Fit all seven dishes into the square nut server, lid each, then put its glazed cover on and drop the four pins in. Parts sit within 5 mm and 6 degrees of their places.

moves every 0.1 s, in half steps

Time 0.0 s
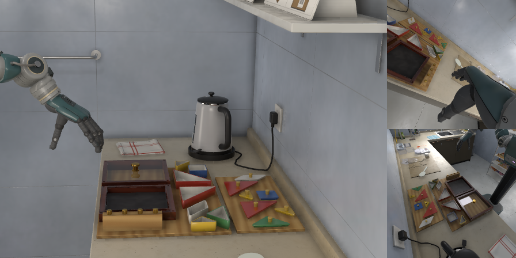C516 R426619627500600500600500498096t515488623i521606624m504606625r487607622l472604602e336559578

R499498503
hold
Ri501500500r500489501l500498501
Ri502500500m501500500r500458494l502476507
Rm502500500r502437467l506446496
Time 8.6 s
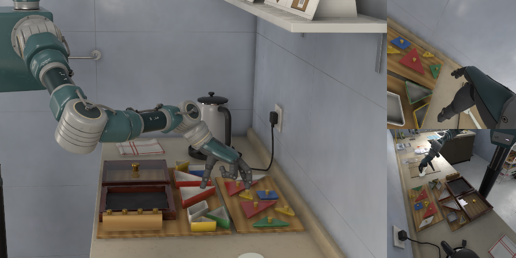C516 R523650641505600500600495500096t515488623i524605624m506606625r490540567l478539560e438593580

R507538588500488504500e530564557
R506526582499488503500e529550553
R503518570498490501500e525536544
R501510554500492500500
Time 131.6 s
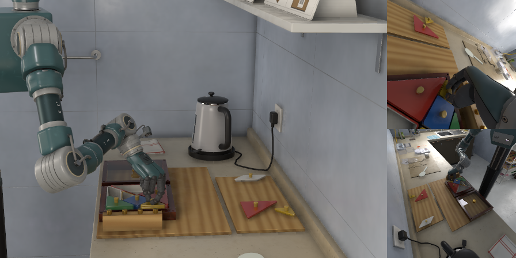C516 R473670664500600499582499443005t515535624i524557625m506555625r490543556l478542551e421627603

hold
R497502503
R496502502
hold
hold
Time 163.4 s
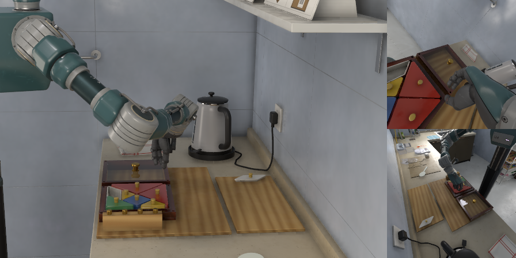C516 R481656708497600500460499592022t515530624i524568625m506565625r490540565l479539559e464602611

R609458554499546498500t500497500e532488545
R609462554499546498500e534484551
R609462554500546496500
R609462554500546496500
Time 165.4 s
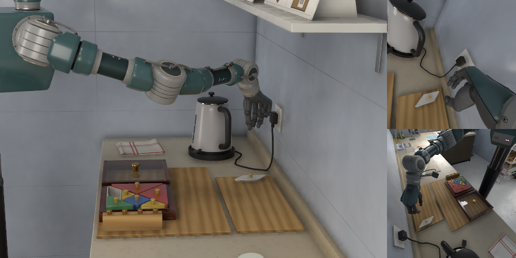C516 R552635742500600500557500582025t515527624i524567625m506567625r490540566l479539559e480584664

hold
R496500500
R496510500e500510504
R496524500e500524504
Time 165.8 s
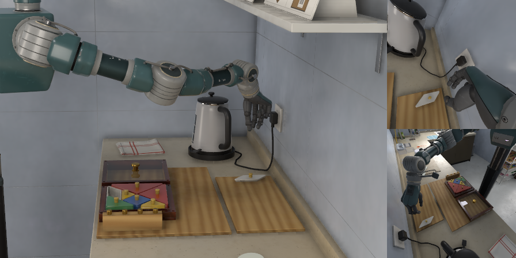C516 R552637742500600500557500582025t515527624i524567625m506567625r490540566l479539559e480585664

R496538502e500538506
R498548501e499546507
R496558502e498552510
R496556500e497552508
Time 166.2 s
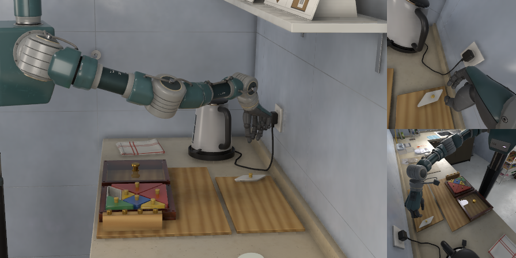C516 R552648742500600500557500582025t515527624i524567625m506567625r490540566l479539559e480594664

R496548500e498546505
R496540500e500542504
R496540500e500542506
R496542502e499544507
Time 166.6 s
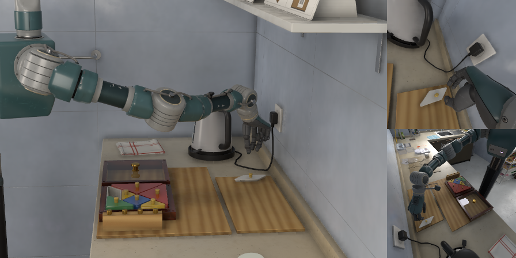C516 R552657742500600500557500582025t515527624i524567625m506567625r490540566l479539559e480604664

R496544502e499546507
R496546502e499548507
R496546500e498546505
R496542500e500542504
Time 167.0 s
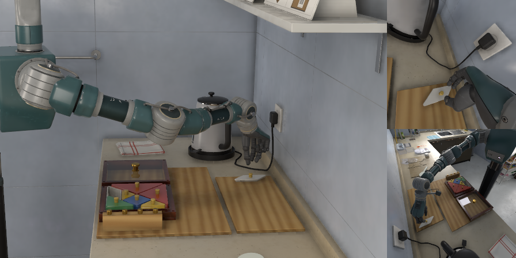C516 R552667742500600500557500582025t515527624i524567625m506567625r490540566l479539559e480613664

R497538499e500540504
R498532501e502540504
R496522502e502530504
R496508502
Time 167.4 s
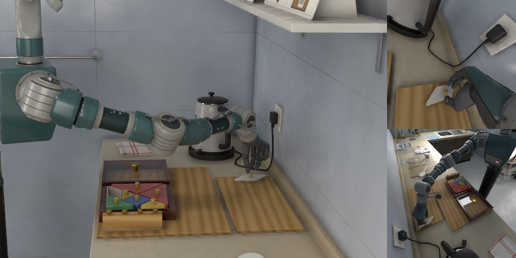C516 R552673742500600500557500582025t515527624i524567625m506567625r490540566l479539559e481621664

hold
hold
hold
hold
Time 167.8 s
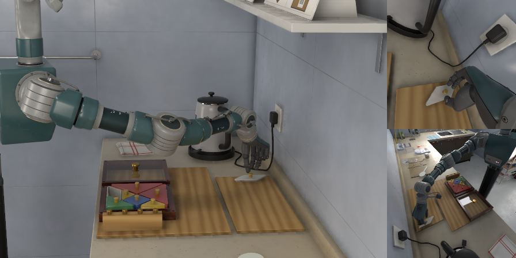C516 R552673742500600500557500582025t515527624i524567625m506567625r490540566l479539559e481621664

R494512502
R493524505
R493528505
R497520503
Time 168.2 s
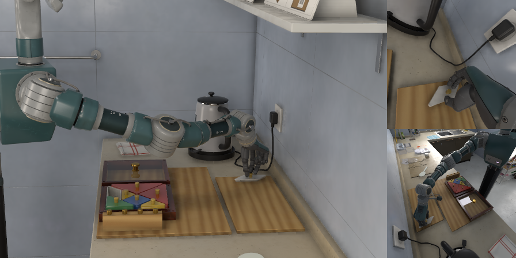C516 R551677743500600500557500582025t515527624i524567625m506567625r490540566l479539559e480623665

R498512501
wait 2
Rt500502500m500499500
Rt501507499i500498500m500497499r500500498l500500499
Rt501511498i499495499m500495499r500500497l500500497
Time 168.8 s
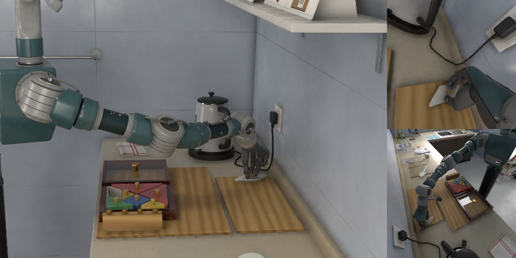C516 R551678743500600500557500582022t515529624i524566625m506566625r490540566l479539559e479623666

Rm500495499r500500497l501500497
Rt500506498i500496499m500496499r500500497
R496498500t500504499i500497500r500500497l501501498
Rm500498500r500500497l500500498
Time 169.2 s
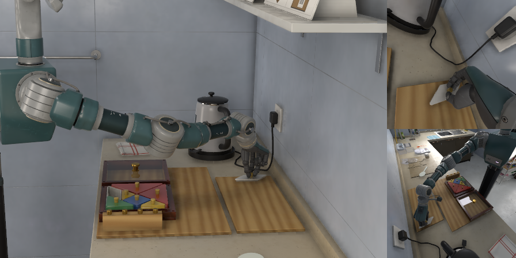C516 R551678743500600500557500582009t516538622i523561624m506561624r490540562l479540556e479624666

Rt500503500i500497500r500500497l500500498
Rt500504499m500497499r500500497l500500498
R496494500i500497499m500496499l500501498
R496484500t501505499i499497499r500501498l500501498e499484507
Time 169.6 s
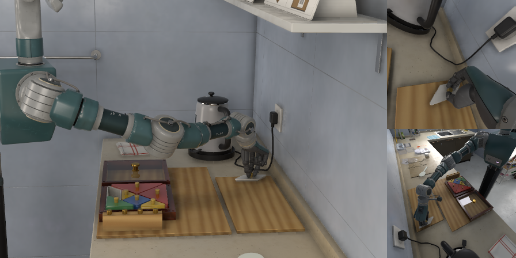C516 R551678743500600500557500582007t516538622i524560625m506560624r490540558l479540553e480624665

R496470502e499468507
R496456502l500501499e499456507
R496446500t500506498i500496499m500497499r499501499e500452504
R497438499e502448504
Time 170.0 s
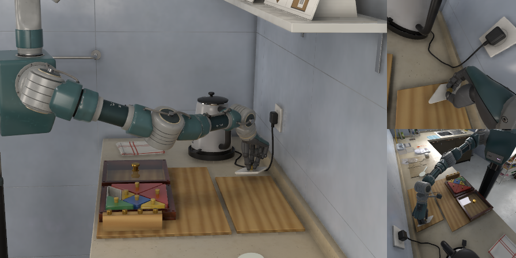C516 R551670743500600500557500582007t516538623i523560624m506559624r490541557l478541551e480616665

R497446499r500501499e500450506
R496450502m500496499r500502499e500452506
R496456502e499456507
R496458502t500507498e499458507
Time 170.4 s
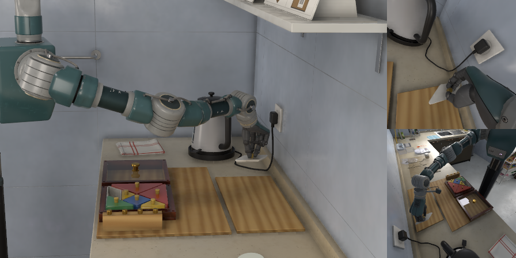C516 R551660743500600500557500582006t516538623i524559624m506559624r490543556l478542551e480606665

R496460500e499458507
R496456500e499456507
R496454500e499454507
R496452500e499452507
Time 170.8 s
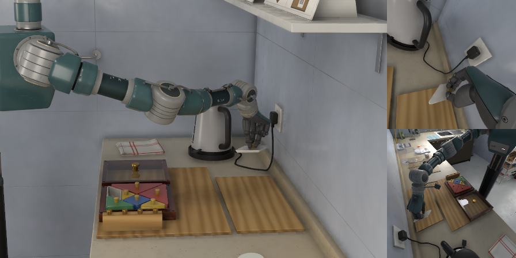C516 R551651742500600500557500582006t516538623i524559624m506559625r490543556l478542551e480598665

R496452502e499450507
R496452502e499452507
R496460500e498456510
R496472500e498464510
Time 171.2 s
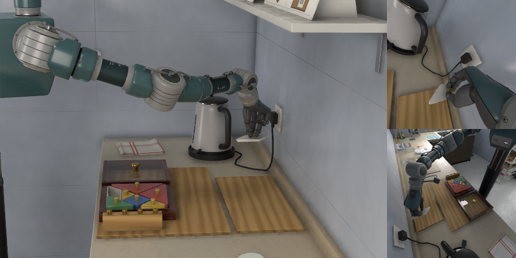C516 R551642743500600500557500582006t516538623i524559624m506559625r490543556l478542551e480588665

hold
hold
hold
hold
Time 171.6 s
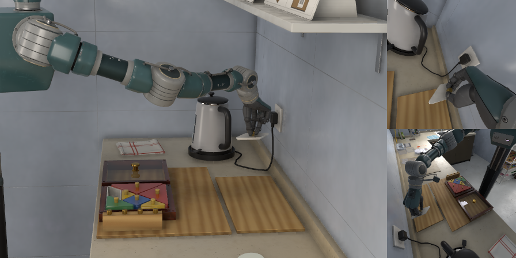C516 R551641743500600500557500582006t516538623i524559624m506559625r490543556l478542551e479586665

hold
R496482500t500505499i499497500m500497499
R496468500t500502500i500499500m500499500
R496466500t500499500i500501500m500501500
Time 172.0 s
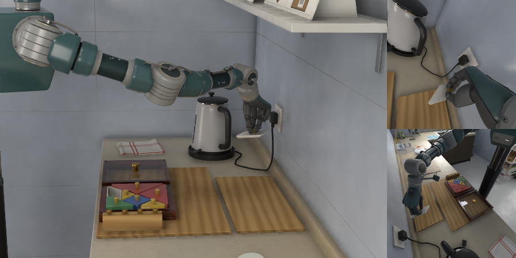C516 R551638743500600500557500582007t516537624i524559625m506559625r490543556l478542551e480585664

R496476500m500501500
R498486501t500498500i500502500m500502500
R496492502500498500500t500498500i500503500m500503500
Rt500495500i500505500m500505500r500499501l500499501
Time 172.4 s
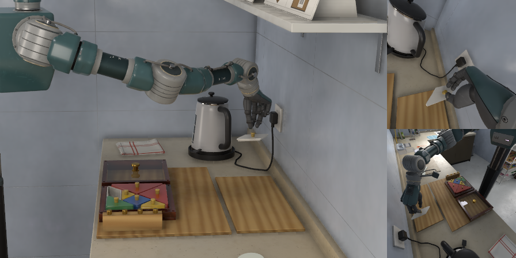C516 R551635743500600500556500583012t516535623i524562625m506562625r490543556l478542551e481584664

Rt500494500r500500503l500498504
Rt499494500m500503500r500499504l500499503
Rt499496501i500501500r500497505l501499505
Rt500497501r500498505
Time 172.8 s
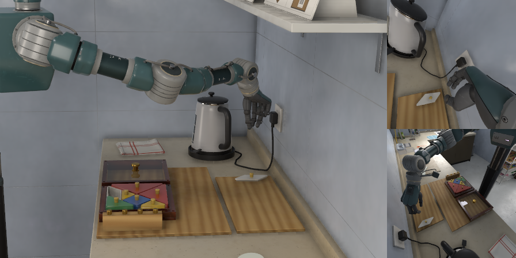C516 R551635742500600500556500583022t515529624i524566625m506566625r490541560l478540555e481584664

R496498500i500501500r500499505l501499504
Rt500499500l500500502
Rr500500502l500500502
hold
hold
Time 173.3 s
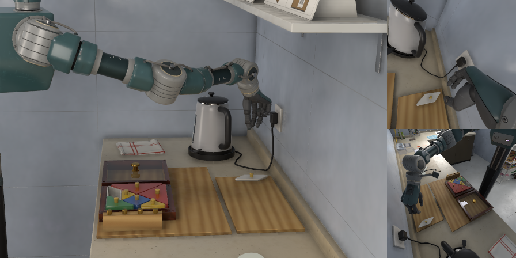C516 R551635742500600500556500583025t515527624i524567625m506567625r490540566l479539560e481584664

R494500502
R496510502e498510505
R496524500e500526504
R496538500e500540504
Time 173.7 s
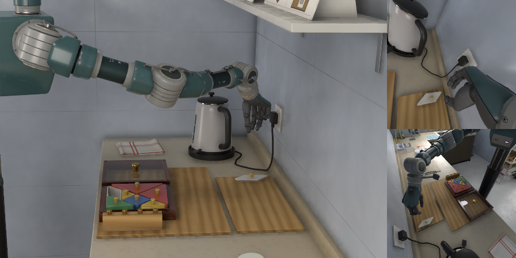C516 R551639742500600500556500583025t515527624i524567625m506567625r490540566l479539560e481587664

R496548502e498546505
R496558502e497552508
R496554502e497552508
R496550500e498550505
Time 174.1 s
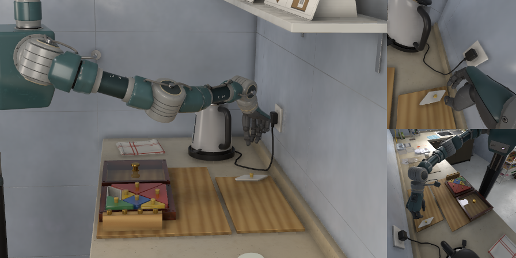C516 R551650743500600500556500583025t515527624i524567625m506567625r490540566l479539560e480597664

R496544500e500546504
R497546499e500546504
R498546501e499546507
R496548502e499548507
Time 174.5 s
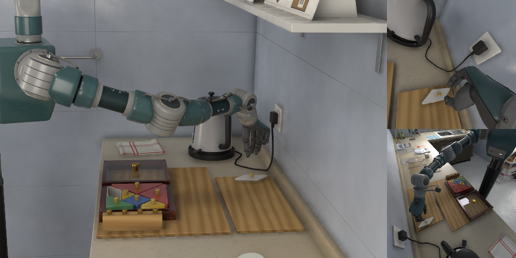C516 R551660742500600500556500583025t515527624i524567625m506567625r490540566l479539560e480607664

R496544502e500548504
R496544500e500548504
R497544499e500548504
R496540500e499544503
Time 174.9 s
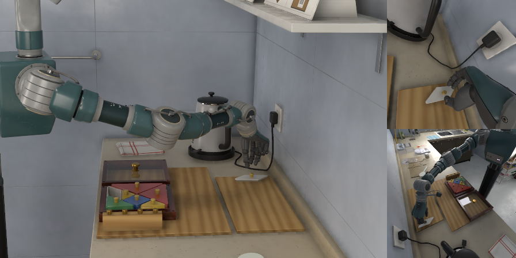C516 R551670742500600500556500583025t515527624i524567625m506567625r490540566l479539560e480617664

R496528502e501536502
R496512502
hold
hold
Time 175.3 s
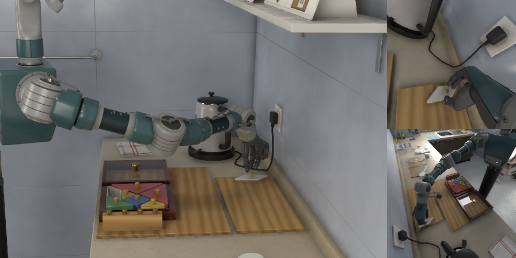C516 R551672742500600500556500583025t515527624i524567625m506567625r490540566l479539560e481622663

hold
hold
R501506502502508499500
R503512503502516499500
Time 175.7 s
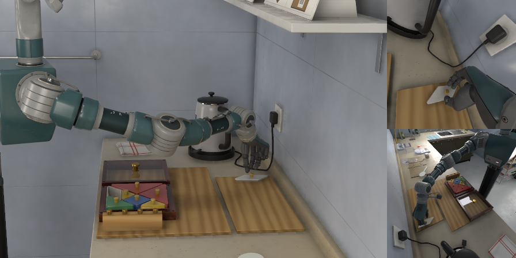C516 R552673743500600501559499581025t515527624i524567625m506567625r490540566l479539560e481622664

R502518504500514500500
R500518504499508498500
R498518501499504498500
R497516499
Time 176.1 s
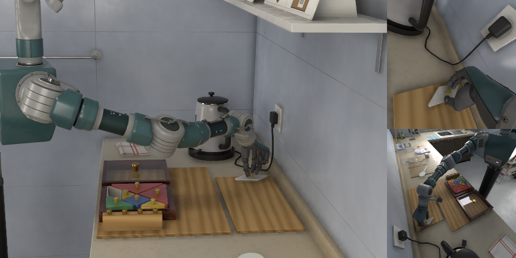C516 R552677743500600501564499577025t515527624i524567625m506567625r490540566l479539560e480623665

R497510499
hold
R496500502
Rt500503500i500499500m500498500
Rt500505500i500497500m500496500
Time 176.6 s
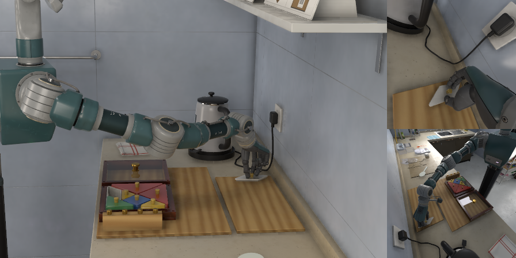C516 R552678743500600501564499577023t515528624i524566625m506565625r490540566l479539560e480624665

Rm500496500
Rt500504500i500496500m500496500
Rt500504500i500496500m500496500
Rt500504500m500496500
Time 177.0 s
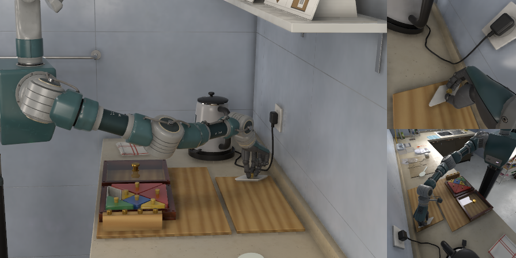C516 R552678743500600501564499577012t515533624i524561625m506560625r490540566l479539560e480624665

Rt500504500i500496500m500495500
Rt500504500i500496500m500495500
Rt499500500i500496500m501500500
Ri500496500m500501499
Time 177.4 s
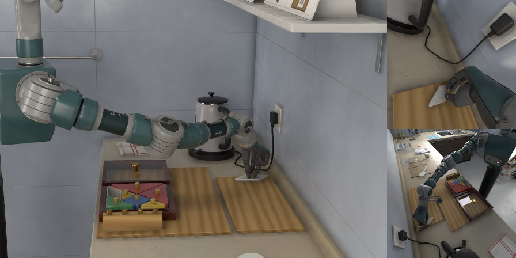C516 R552678743500600501564499577009t515534625i524557625m507558626r490540566l479539560e480624665

Rt500500499i500495500
Rt500506498i499500499m499496499l500500499
Rt501511498i499499499m500494499r500500498l500500498
Rt501511498i499499499r500500497l501500497
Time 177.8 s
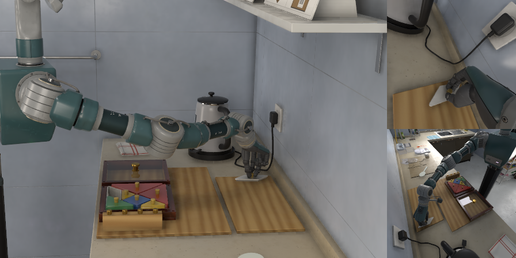C516 R552678743500600501564499577006t515536625i524557625m506558626r490540565l478539558e480624665

Rt501509498i499497499r500500497
Ri499496498m499494497r500500497l501501497
Rr500500497
Rt501509497r500500497l500500498
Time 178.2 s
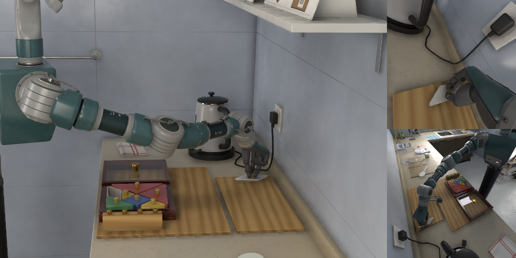C516 R552678743500600501563499577006t515536625i524557625m506557625r490540561l479540555e480624665

Rr500500497l500500498
Rl500500498
R496492500e499490507
R496480500t500509497r500501498l500501498e499478507
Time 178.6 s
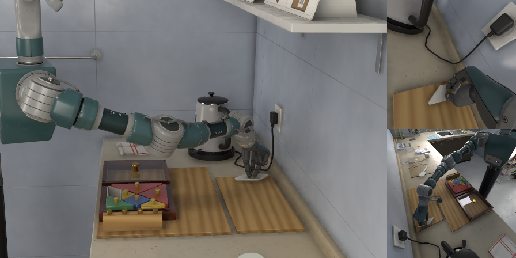C516 R552677743500600501563500577006t516536624i524557625m506557625r490540558l479540553e479623665

R496464502e500466506
R496454502e502458504
R498442501t500508498i499497500r499502499l500501499e502452504
R497444499e500452504
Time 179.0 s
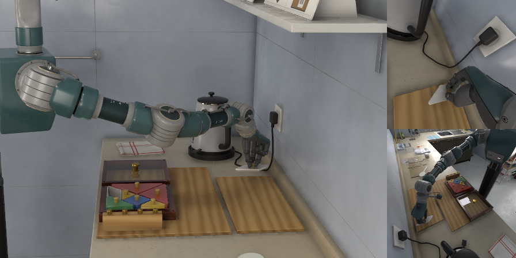C516 R552667743500600501563499577006t515536625i523557625m506557625r490542556l478541551e480615665

R496448500e500452506
R496454500e499452507
R496452500e499450507
R496450500e499450507
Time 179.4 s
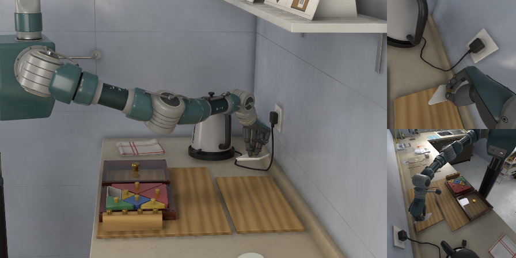C516 R552658743500600501563499577006t515536625i523557626m506557625r490543556l478542551e480606665

R496450500e499450507
R498450501e499450507
R496454502e499454509
R496454502e499454507
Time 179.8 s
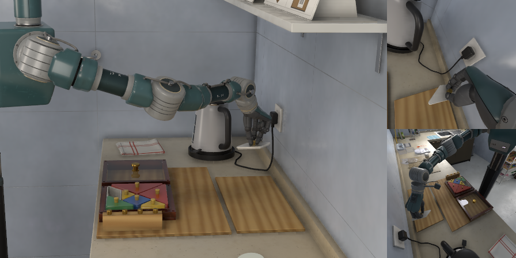C516 R552648743500600501564499577006t515536625i523557626m506557625r490543556l478542551e480596665

R496456500e499454507
R496458500t499508497e499454507
R496466500e498460510
R496480500e500474511
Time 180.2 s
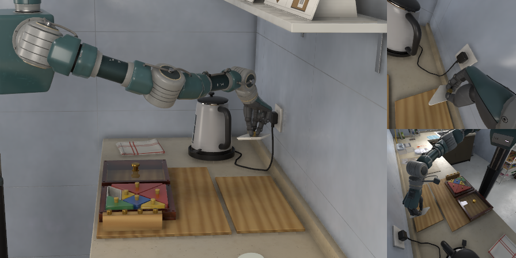C516 R552641743500600501564499577006t515536624i523557626m506557625r490543556l478542551e480587665

hold
hold
R496496502
hold
hold
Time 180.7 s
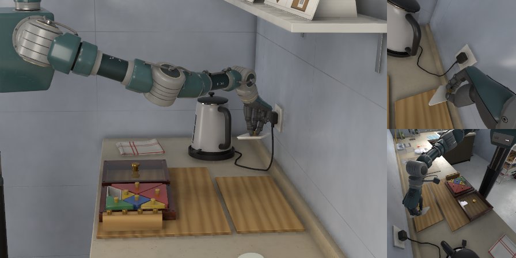C516 R552641743500600501564499577006t515536624i523557625m506557625r490543556l478542551e480586665

R479496491500492500500
R457494481498484501500
R434500467497474499500t500509497i500496498m500494497
R418506460497466499500t500510497
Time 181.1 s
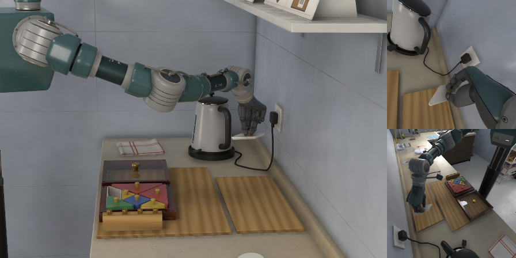C516 R546640740501600500555500583006t515536624i523556625m506557625r490543556l478542551e480589656

R397514450497456499500t500511497m500493497
R384516445497448499500
R375520440495446498500e479522403
R376522441495446498500e475514411
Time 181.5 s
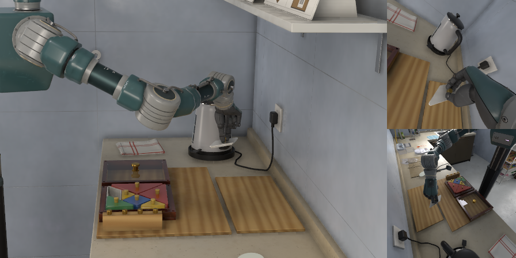C516 R524643728504600498525501597005t515536625i524556625m506557625r490543556l478542551e476595635

R376522441497446499500e473510416
R375522440497444499500e471508421
R377524439497444499500e469504426
R375524440497446499500
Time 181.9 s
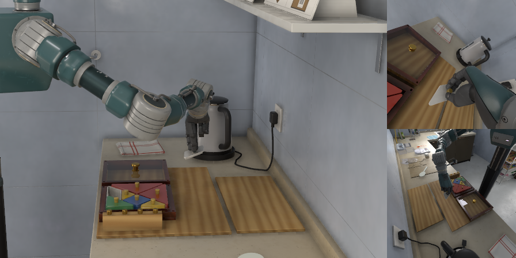C516 R499648716507600498487503599005t515536625i524556625m506557625r490543556l478542551e471597618

R377524439497446499500
R377524439498446496500
R377526439498446496500
R375526440498446496500
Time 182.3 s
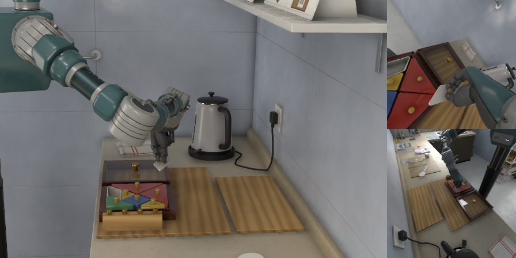C516 R475653703511599500452505588005t515536625i524556625m506557625r490543556l478542551e463597605

R378528441499446498500
R380528442499446498500
R393526447499454498500
R412522456499462498500
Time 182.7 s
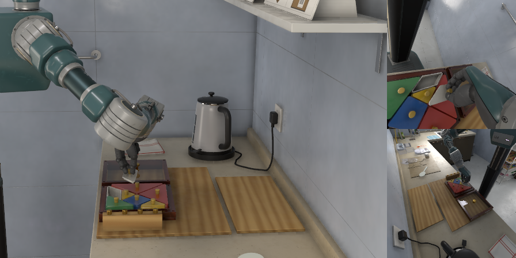C516 R452658691512599504424507565005t515536625i524556625m506557625r490543556l478542551e457596597

R439518469500472500500e489492483
R462516481500482500500
R480522493500492500500
R490528498
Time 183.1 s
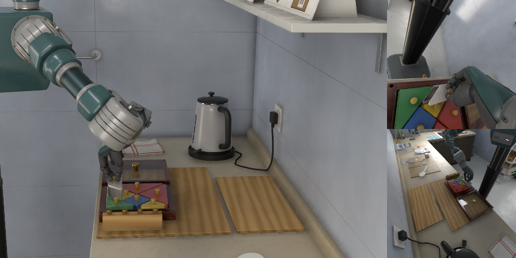C516 R443663686512599506416507554005t515536625i524556625m506557625r490543556l478542551e455596595

R496524502
R498516501
hold
R498502501
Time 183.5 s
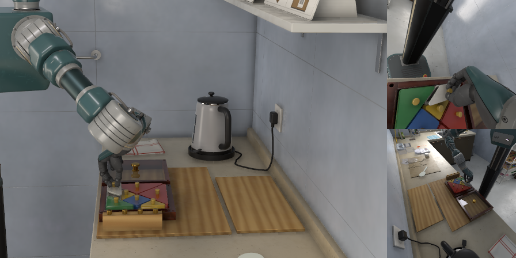C516 R443666686512599506416507553005t515536625i524556625m506557625r490543556l478542551e455597595

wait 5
R499500503
hold
hold
hold
R498508501
R497514499m500492496
